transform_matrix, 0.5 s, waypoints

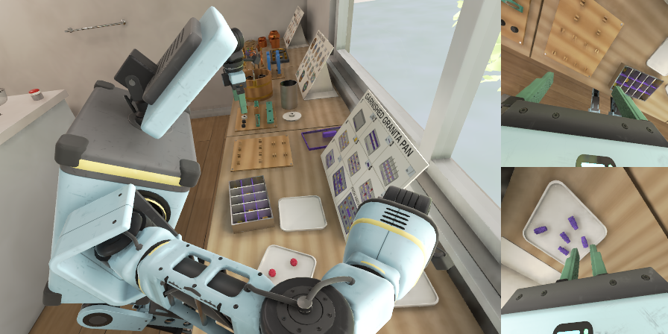R 559 -331 62, 0 1 -100, -76 -65 -1, 21. L 391 301 257, 1 0 -100, 0 -100 0, 110. Base. Camera 254 -605 659, 12 79 -60, 96 -24 -13
right matrix: 0.650 -0.760 0.000 0.559 -0.760 -0.650 0.009 -0.331 -0.007 -0.006 -1.000 0.062; gripper: 0.021
left matrix: 1.000 0.000 0.008 0.391 0.000 -1.000 0.002 0.301 0.008 -0.002 -1.000 0.257; gripper: 0.110
base: 0.000 0.000 0.000

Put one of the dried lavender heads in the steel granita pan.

right matrix: 0.666 -0.746 0.001 0.558 -0.746 -0.666 0.004 -0.332 -0.002 -0.003 -1.000 0.023
